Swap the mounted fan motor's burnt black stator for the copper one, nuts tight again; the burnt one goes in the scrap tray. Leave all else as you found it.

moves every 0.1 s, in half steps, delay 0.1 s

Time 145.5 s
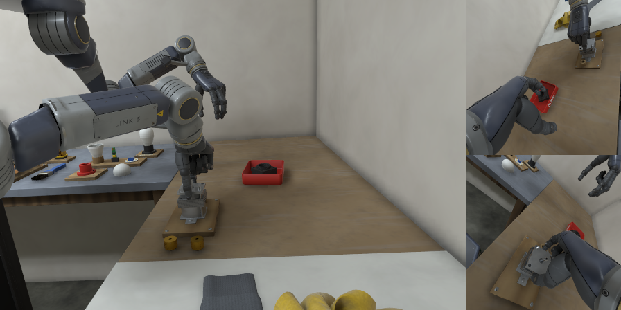C515 R472558412500600501502499600042t516508624i516585626m506545564r490542557l478541551e425515327 L478528489500600500430500572074t515498624i524408626m506409626r490460566l479461559e396511499

R498452496500502500500t499509500i499492500m500499509r500499509l501498508
R494452485500506500500i499489500m500500506r500499507
R493460474500512500500t500512500i500490500
R492478465500524500500t501500500i500500499e486508466
R488492460500532500500t501508499i501491499m500500499r500500499l500500499
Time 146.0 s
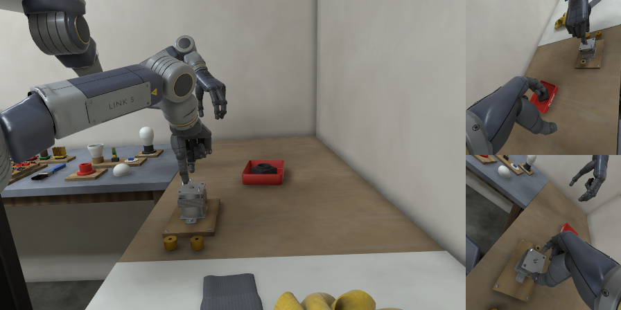C515 R471548408500600501510499600031t515515625i515580626m506543574r490540566l479539559e424515321 L478528490500600500430500572074t515498624i524408626m506409626r490460566l479461559e396511499

R486498453500536500500t500502500i500495500m500500501r499500500l500500501
R487498449500536500500t500503500
R487498449499536502500t500505500i500495500m500501500l500500501
R487498449499536502500t501516497i501485497m500500497r500501497l500500498
R486498448500534500500t500501500i500501500m500500499r501500500l501500500
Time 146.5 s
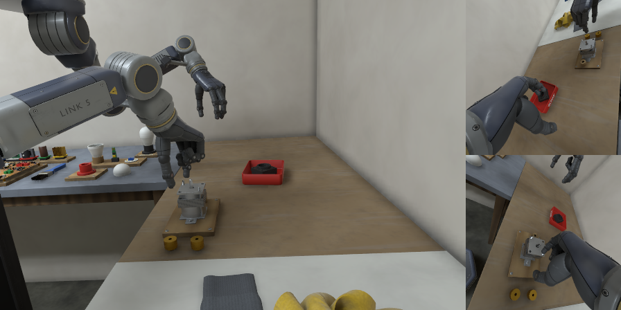C515 R468547395500600500543500590023t516520624i516572625m506544574r489540566l479539560e413522312 L478528489500600500430500572074t515498624i524408626m506409626r490460566l479461559e396511499

R486500450500534500500m500500501
R488504457497536500500i499509501l500500501e462520487
R490514461497532500500e461520492
R490536464500524500500e448526497
R491558470500514500500
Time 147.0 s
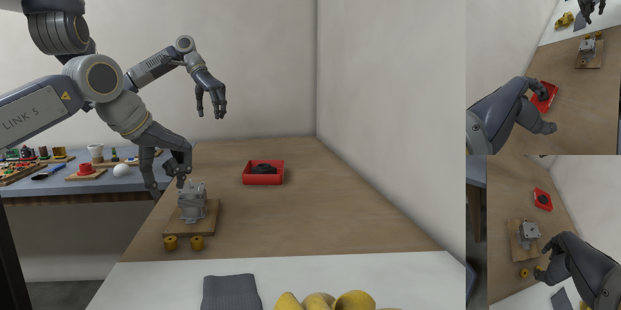C515 R465550383500600500569500572024t515519624i515574625m506544574r490540566l479539560e399530309 L478528489500600500430500572074t515498624i524408626m506409626r490460566l479461559e396511499

R494570485
R495568496
R497550500
R498528499
R498512499
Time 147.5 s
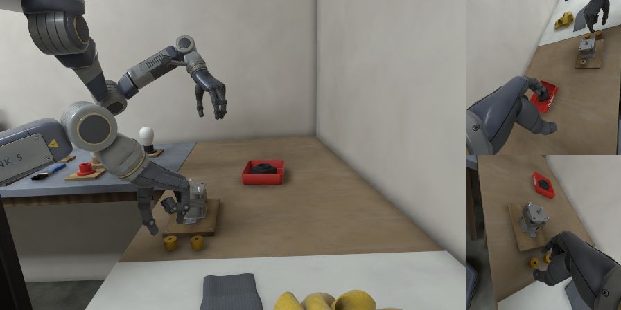C515 R464566380500600500572500569025t515519624i515574625m506544574r490540566l478539560e390535312 L478528489500600500430500572074t515498624i524408626m506409626r490460566l479461559e396511499

R497504498
hold
R498500499500502500500
hold
hold
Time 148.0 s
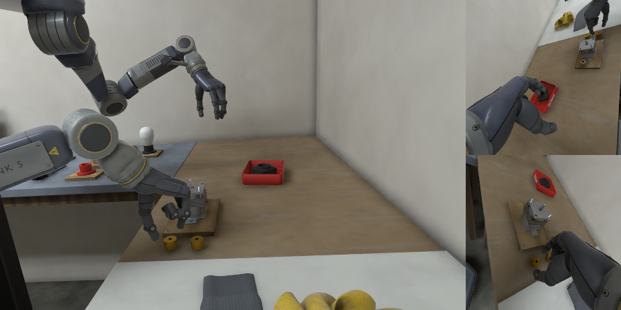C515 R464567380500600500573500569025t515519624i515574625m506544574r490540566l478539560e389535312 L478528489500600500430500572074t515498624i524408626m506409626r490460566l479461559e396511499

R498512499t500502500
R497528500t500508499i500494499m500500499r500500499l500500499
R496532499t500502500i500498500m500499500r499500500l501500500
R498526499t500507499i500494499m500500499
R498514499t500498501i500501501m500500501r500500501
